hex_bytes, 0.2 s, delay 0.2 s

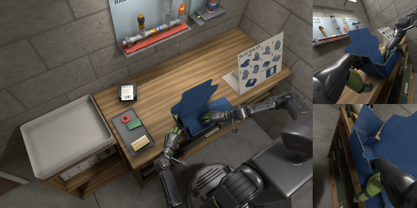R 356 1199 564, -7 100 4, -97 -8 21, 96, tips 16 -12 123, 21 105 124, 4 108 125, -12 107 122, -28 105 102. L 137 1117 442, 40 78 48, -13 57 -81, 62, tips 15 -8 124, 21 -85 125, 4 -85 125, -13 -85 122, -27 -88 109. Base. Camera 1990, 0 86 51, 100 0 0

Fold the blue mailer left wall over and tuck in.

8008008008008008001DB80181880780080080080080080080080080080080080080D75882779D8419D159E800800800800800800800800800800800800800800800800800800
